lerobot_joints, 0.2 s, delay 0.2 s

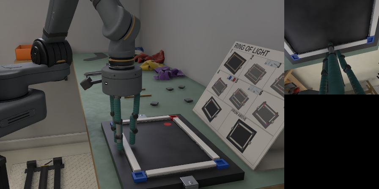R joints 20 83 23 115 -13 49 -101, 135 -372 41, 0 0 -100, -26 -97 0, 35. Torso joints 717. Base. Camera -425 -749 381, 83 47 -30, 50 -87 0
{"j1.pos": 20.1, "j2.pos": 82.8, "j3.pos": 22.9, "j4.pos": 114.8, "j5.pos": -12.9, "j6.pos": 49.5, "j7.pos": -101.0, "grip.pos": 27, "t1.pos": 717.2, "forward.pos": 0.0, "left.pos": 0.0, "turn_left.pos": 0.0}

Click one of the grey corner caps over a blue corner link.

{"j1.pos": 20.2, "j2.pos": 80.5, "j3.pos": 18.0, "j4.pos": 113.3, "j5.pos": -15.1, "j6.pos": 57.0, "j7.pos": -101.2, "grip.pos": 34, "t1.pos": 717.3, "forward.pos": 0.0, "left.pos": -0.1, "turn_left.pos": 0.0}
